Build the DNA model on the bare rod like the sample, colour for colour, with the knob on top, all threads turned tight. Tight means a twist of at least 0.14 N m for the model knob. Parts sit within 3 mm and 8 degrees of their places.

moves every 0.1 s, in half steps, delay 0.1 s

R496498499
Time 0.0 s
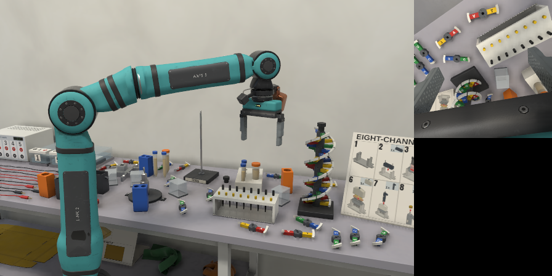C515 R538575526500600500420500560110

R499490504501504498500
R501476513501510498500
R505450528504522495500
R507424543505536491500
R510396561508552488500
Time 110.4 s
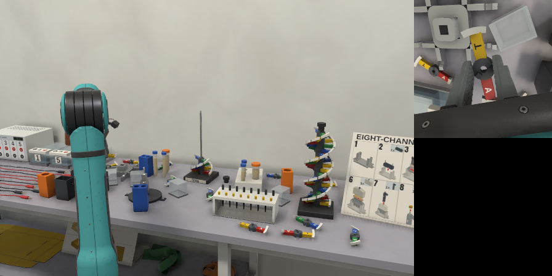C515 R392618639513598516492518402025

R640488437505596512500
R640488435506596510500
R642490435506596510500
R642490435506596510500
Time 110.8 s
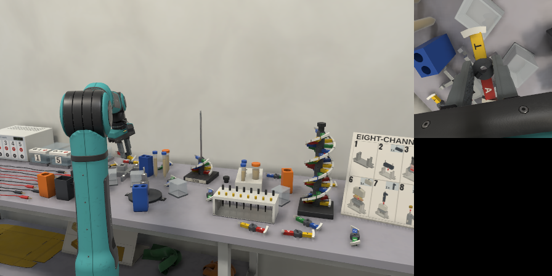C515 R416616629513599511437517424025

R640492437506596510500
R635494437508596510500
R626496433509596511500
R616500430509596513500
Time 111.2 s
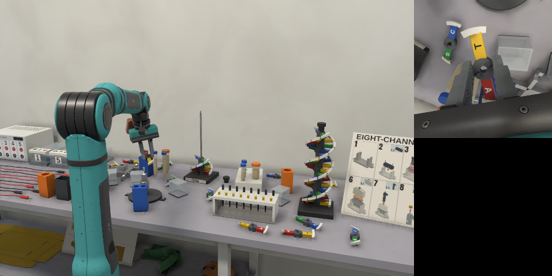C515 R441615618511599508405513473025

R598502423508594515500
R583508417508594517500
R562512409505594518500
R545514404505594520500
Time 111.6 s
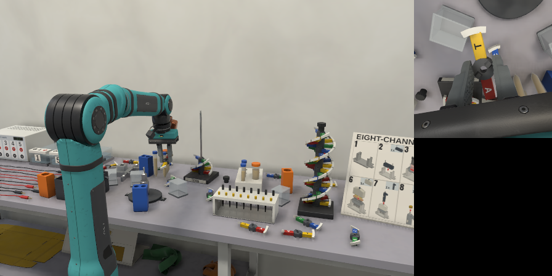C515 R460616603505600508407501537025

R527514402503594519500
R515516398501594519500
R507518398499594518500
R503522399499594520500
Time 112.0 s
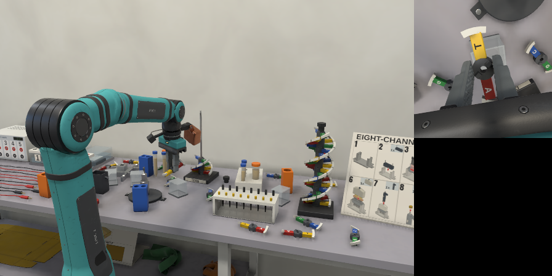C515 R465620586497600510443491582025

R499524404499594520500
R497526406499596518500
R493528411495594519500
R490532416492592521500
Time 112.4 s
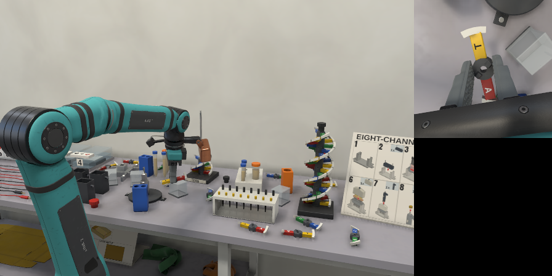C515 R465624569491599513500487599025

R485542425492586523500
R482554435490576522500
R480564451491558518500
R484570467492538514500
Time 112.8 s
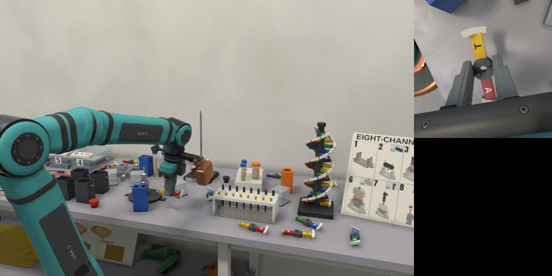C515 R463631557485598515545493589025

R489564480495520509500
R494554490
R497536497
R499522498
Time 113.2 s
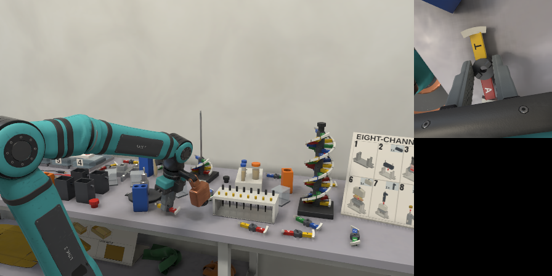C515 R461643553481597514561500579025

hold
hold
hold
R500498500500500500514
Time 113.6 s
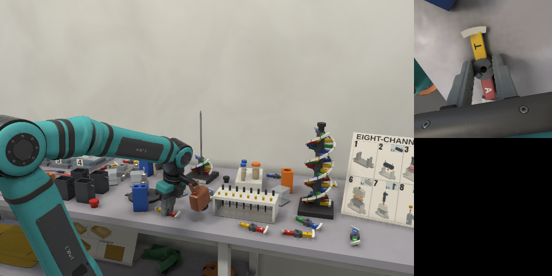C515 R461645553481597514560500580025

hold
hold
hold
R499492498
R499482498
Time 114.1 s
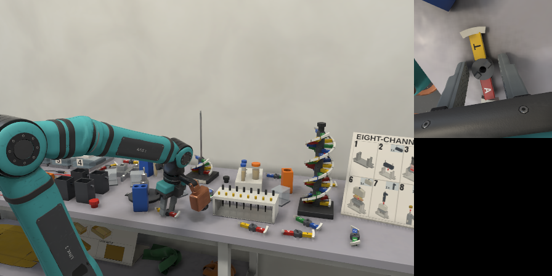C515 R461645553481597514560500580039

R501464498501500502500
R505444495505500505500
R511436491509500513500
R517442484513500520500
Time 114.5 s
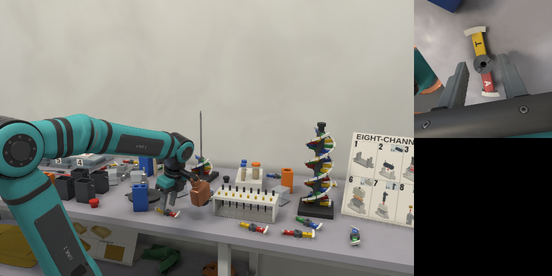C515 R462639553479597516561500580039

R521460483518500526497
R523482484520500526500
R518496486518500519500
R511500491511500511500
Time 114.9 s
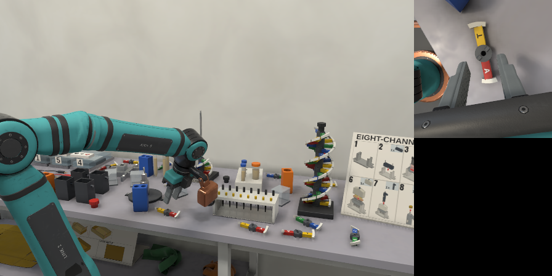C515 R465633550465590526560501580036

hold
hold
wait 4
R498500499
hold
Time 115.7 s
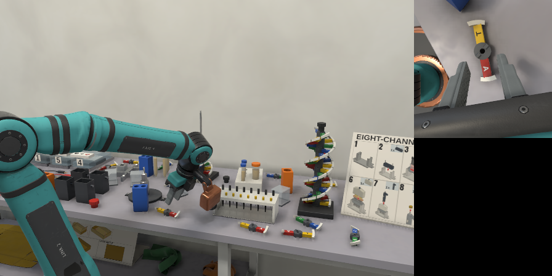C515 R466633549463588529560500580036

R496500499
hold
hold
hold
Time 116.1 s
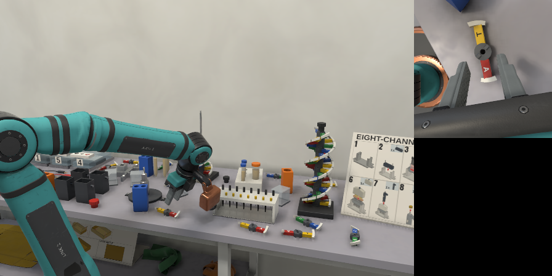C515 R466633549463588529560500580036

R501506498
R501514498
R499530498
R499542498
R499550498
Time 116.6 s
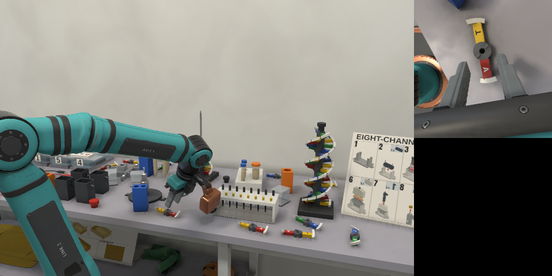C515 R466637549462588529560500580036

R499548498
R499536498
R499522498
R499510498
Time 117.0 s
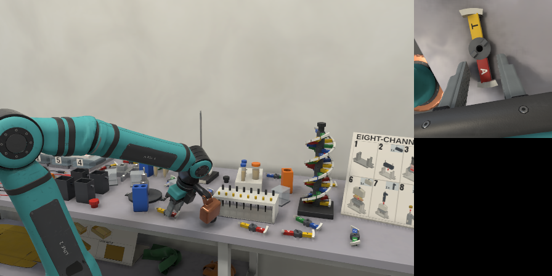C515 R466645549462588529560500580036

hold
hold
hold
R500498500498500499464
hold
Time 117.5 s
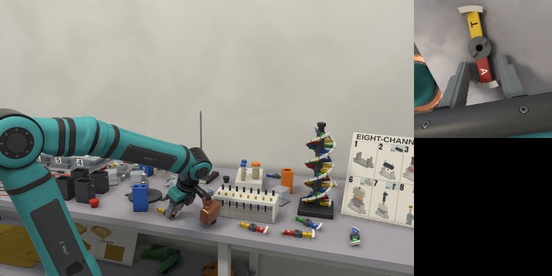C515 R466646549463588529560500580036

hold
hold
R499498498
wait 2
R499488498
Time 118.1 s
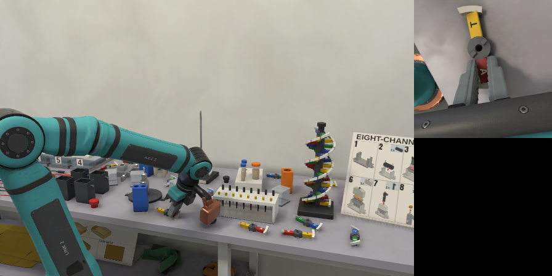C515 R466646549463589528560500580013

R500474500
R501450502
R504430509502500499500
R511406522
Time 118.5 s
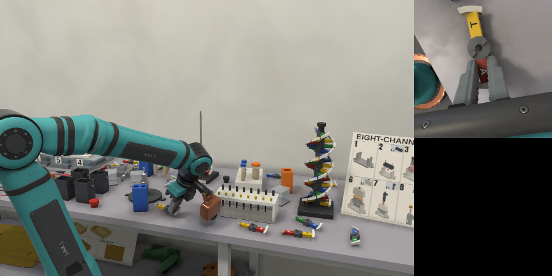C515 R466639550463589528561500580013

R516390540503498497500
R526382563504496495500
R529382583505496495500
R536384597505494497500
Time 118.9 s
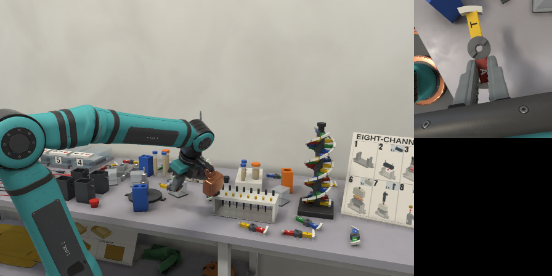C515 R470622557465589529559497580013

R538388606504494501500
R540392612504494501500
R539396616503494503500
R536398618503494503500
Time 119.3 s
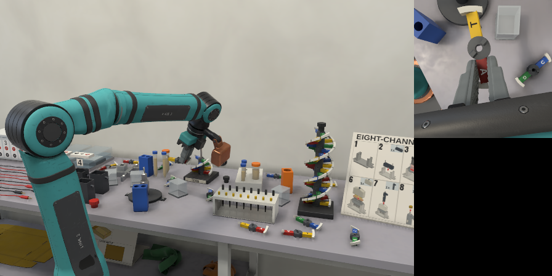C515 R478600578465589529556496583013

R536400618501494502500
R538400620501494502500
R538400620501494502500
R537402622501492504500
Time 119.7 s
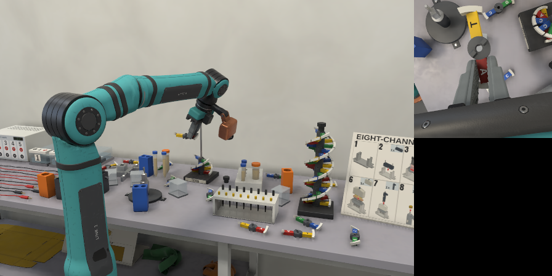C515 R483585596463589528553496584013

R537404622501492504500
R537408624501492504500
R537416624501494502500
R533438621499492502500
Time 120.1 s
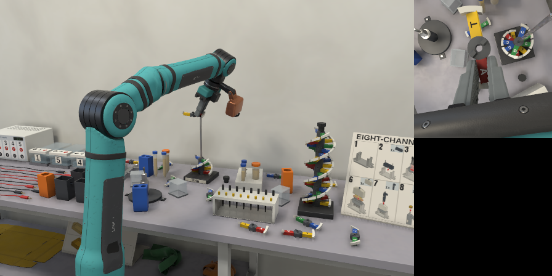C515 R490568617460588525549497587013

R532464612498492501500
R525496590496494501500
R518518565496496501500
R509526534
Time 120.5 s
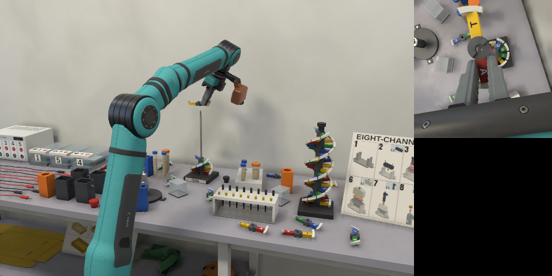C515 R496564637459589521546500589013

R505522514
R501512502
hold
hold
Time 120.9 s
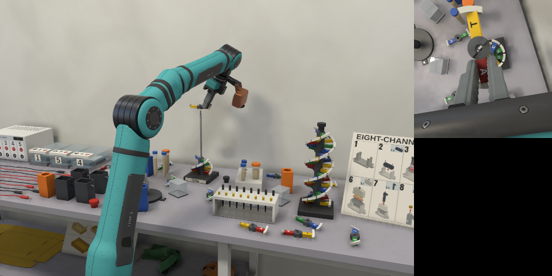C515 R497567639459589521545500589013

R499500498
hold
hold
R500500500
R502504501
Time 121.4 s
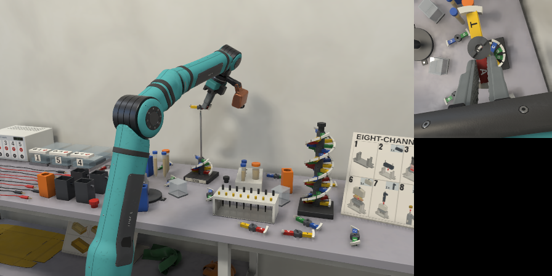C515 R497567639459589521545500589013

R500508500
R501510498
R499510498
R499510498
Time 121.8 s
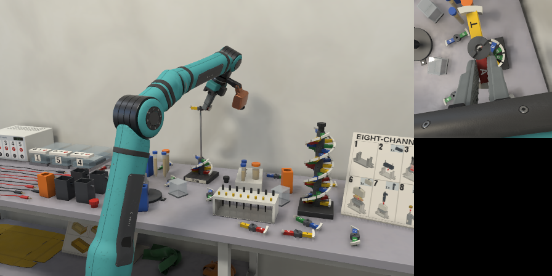C515 R497569639459589521545500589013

R499510498
R499510498
R501510498
R501510498
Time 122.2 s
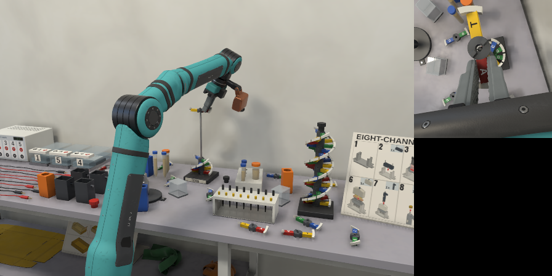C515 R497571639459589521545500589013

R499506498
R499502498
hold
hold
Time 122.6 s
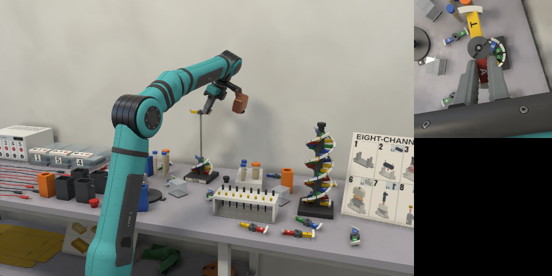C515 R497573639459589521545500589013

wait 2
R501502498
R501506498
R499508498
hold
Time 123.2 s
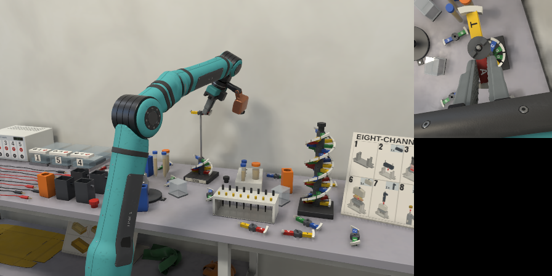C515 R497574639459589521545500589013

hold
hold
R500508500
R498522499
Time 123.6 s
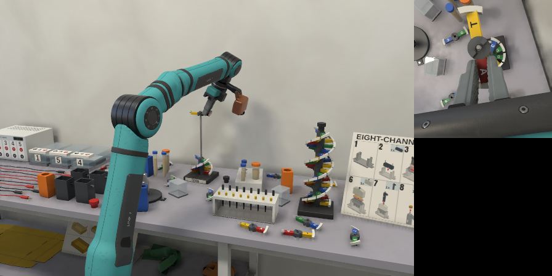C515 R497574639459589521545500589013

R498548499500498500500
R499570498
R499594498
R499608498
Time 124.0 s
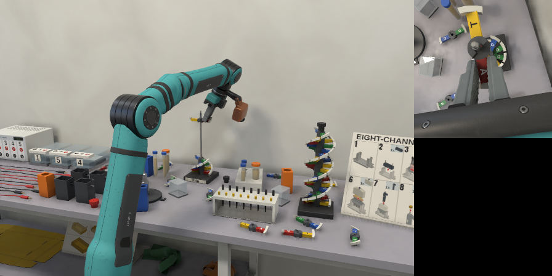C515 R497586640458588521544500590013

R499616498
R499618498
R499614498
R499606498
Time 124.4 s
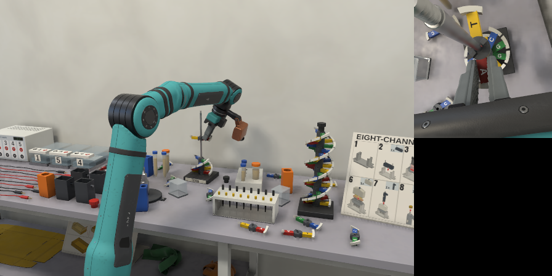C515 R497607640458588521544500590013

R499590498
R499570498
R499544498
R499524498
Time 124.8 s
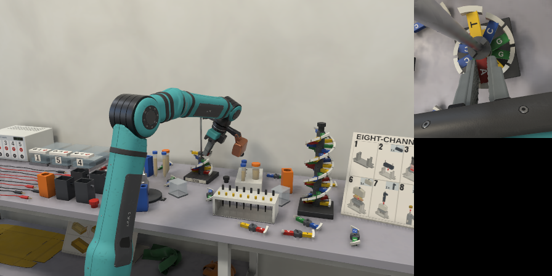C515 R497621639458589521545500589013

hold
hold
hold
R501498498500500500513
hold
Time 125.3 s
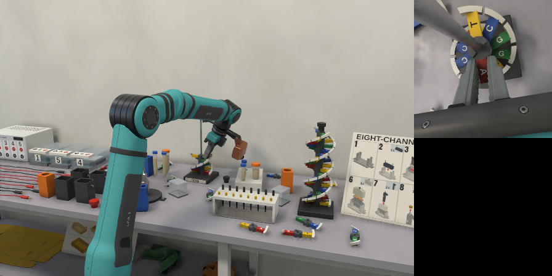C515 R497622639459589521545500589013

hold
hold
R499496498
R503486497
R510474492
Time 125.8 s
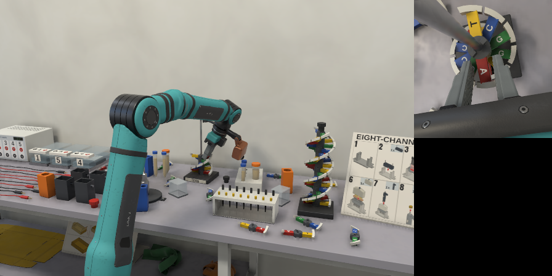C515 R497622639459589521545500589026

R523456484501498498500
R537442471501498496503
R554436446500496492500
R567438423501494490504
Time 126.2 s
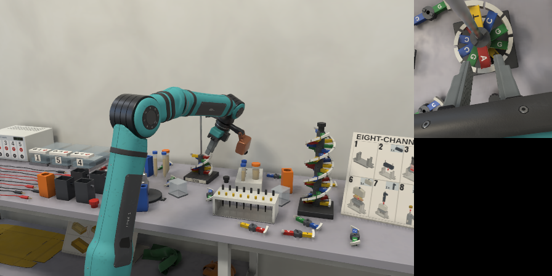C515 R502615636460589521544499590029

R575452394500492485500
R576468374500494485500
R572480358498496483500
R564488350496500484504
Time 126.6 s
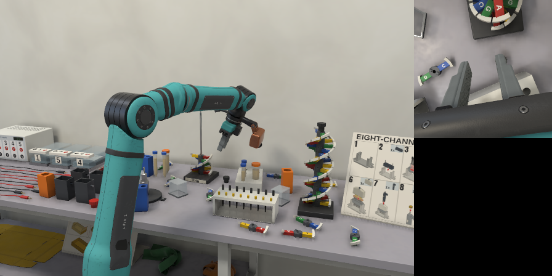C515 R516607615467592519540495591032

R557494345494504484500
R550498341494508486500
R546502340494512486500
R541504341495516486500
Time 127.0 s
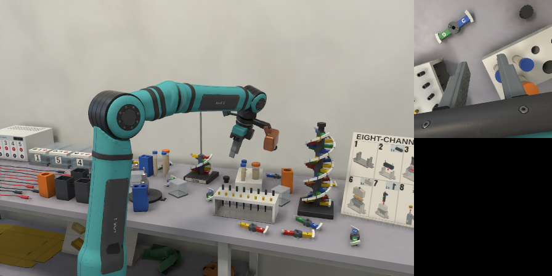C515 R526606588476595518543494590036

R545508344495518486500
R550512348497516487500
R565516354495512488500
R577518361494506490500
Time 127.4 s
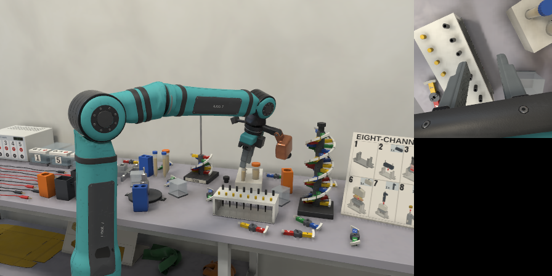C515 R533608564484597519551492586036

R590522369493500494500
R597528373493494494500
R600538378493486496500
R601546380491482495500
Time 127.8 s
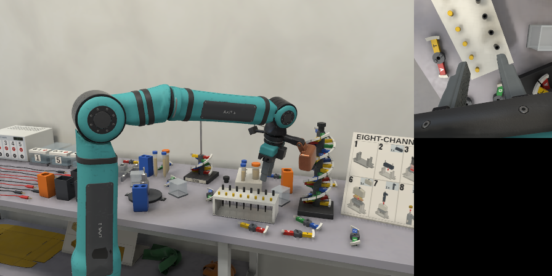C515 R548612541487598516550493586036

R596560385490476497500
R589570387490474497500
R572576397492474500500
R558574408492476500500
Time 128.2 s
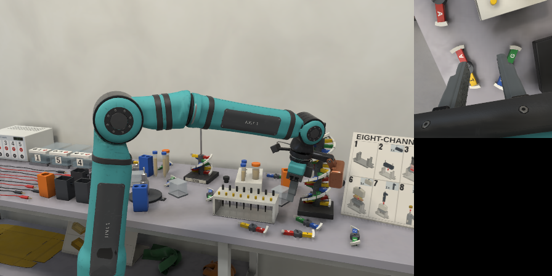C515 R566624519486599509536497593036

R537560431494482500500
R523542452496488501500
R510520478
R503506490498498499500
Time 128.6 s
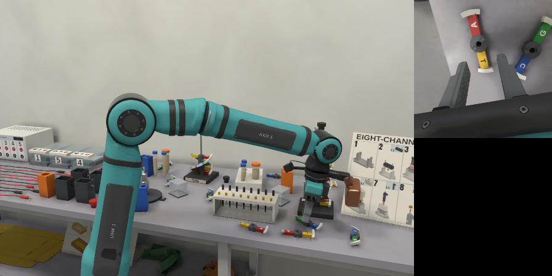C515 R572632509485599505528499596036

R501500498
hold
R498498499
hold
hold
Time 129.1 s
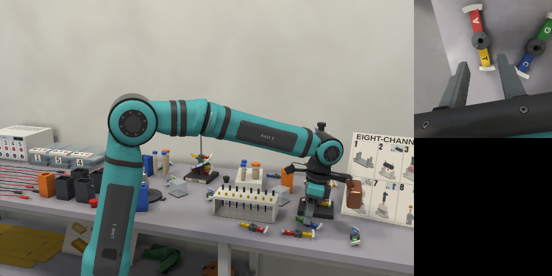C515 R572633509485599504527500596036

R496496501
hold
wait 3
R498504499
R498512499
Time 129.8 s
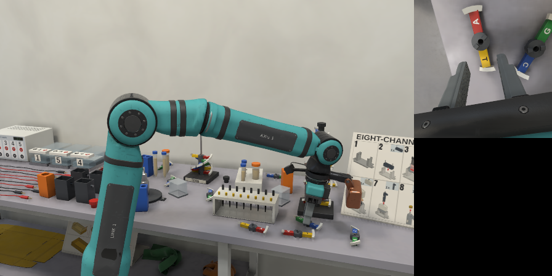C515 R572633509485599504527500596036

R498530499
R498542499
R499550498
R501548498
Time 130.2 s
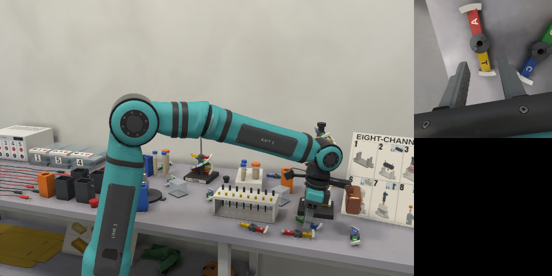C515 R572639509485599504527500596036

R499536498
R498522499
hold
R498502499
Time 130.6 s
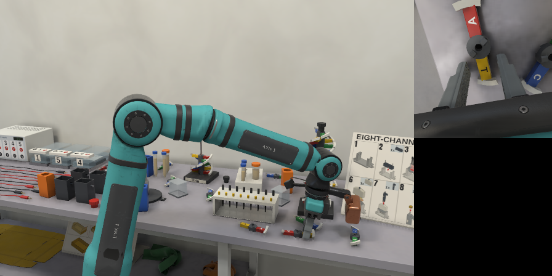C515 R572645509485599504527500596036

hold
R498498499
hold
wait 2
R498498499500500500464
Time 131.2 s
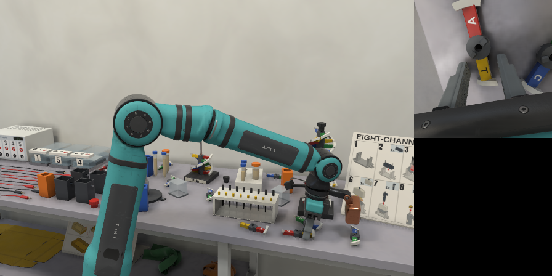C515 R572646509485599504527500596036

hold
hold
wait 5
R498488499
R500476500
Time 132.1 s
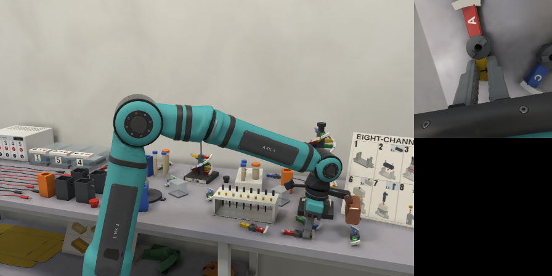C515 R572646509485599504527500596013

R504454499500498500500
R511438497500496500500
R533432492500492500500
R555438488500486500500
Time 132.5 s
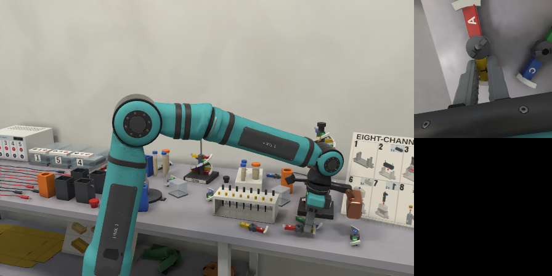C515 R574638508485599504526500597013

R578468482500482500500
R584500480500480500500
R569534482500484500500
R547552488500488500500
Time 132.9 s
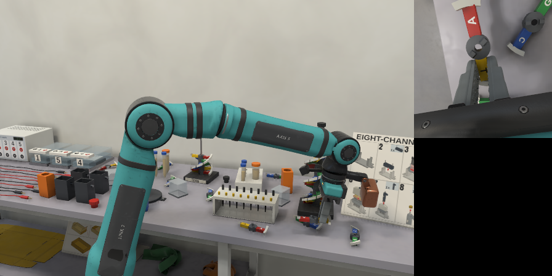C515 R587634505484599502516500599013

R522556494
R507548498
R501532498
R496518499
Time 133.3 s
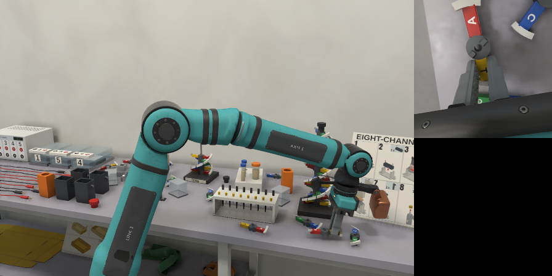C515 R592643504484599502512500599013

hold
hold
hold
R498496499500500500513
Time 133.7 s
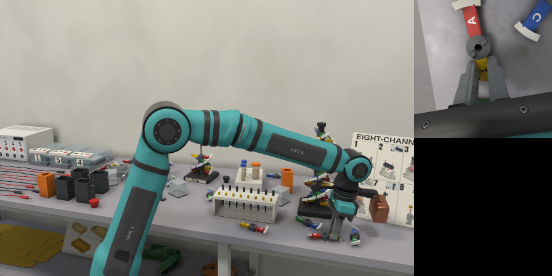C515 R592645504484599502512500599013

hold
hold
hold
hold
R498486499
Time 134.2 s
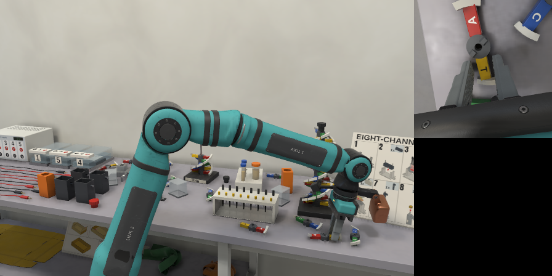C515 R592645504484599502512500599026

R498472501
R498450501500500506500
R496438501502500515507
R496438499503500528500
